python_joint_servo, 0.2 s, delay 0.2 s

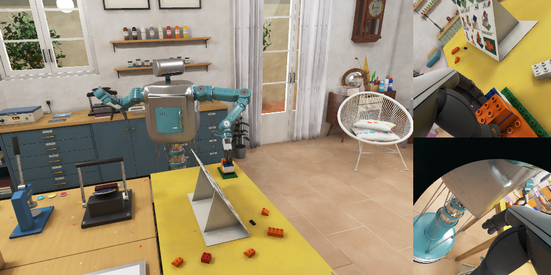R joints -54 41 89 136 129 -115 -74, 102 -398 291, 1 0 -100, 0 100 0, 96, tips 15 -12 123, 21 106 124, 4 106 125. L joints 54 88 -84 120 24 -45 82, 399 430 89, 1 0 -100, -96 -28 -1, 35, tips 15 -20 124, 20 -70 125, 4 -70 125. Torso joints 336. Base. Camera 1879 526 756, -94 -14 -33, -13 99 -5
right.servo_j([-0.940, 0.709, 1.555, 2.377, 2.253, -2.008, -1.293])
right.gripper.move(0.096)
right.move_thumb(0.015, -0.012, 0.123)
right.move_index(0.021, 0.106, 0.124)
right.move_middle(0.004, 0.106, 0.125)
left.servo_j([0.941, 1.530, -1.469, 2.093, 0.424, -0.783, 1.434])
left.gripper.move(0.035)
left.move_thumb(0.015, -0.020, 0.124)
left.move_index(0.020, -0.070, 0.125)
left.move_middle(0.004, -0.070, 0.125)
torso.move(0.336)
base.move(0.000, 0.000, 0.000)

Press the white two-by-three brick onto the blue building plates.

right.servo_j([-0.940, 0.709, 1.554, 2.376, 2.251, -2.008, -1.294])
left.servo_j([0.963, 1.540, -1.447, 2.118, 0.477, -0.797, 1.374])
left.gripper.move(0.043)
left.move_thumb(0.015, -0.017, 0.124)
left.move_index(0.021, -0.076, 0.126)
left.move_middle(0.004, -0.077, 0.126)
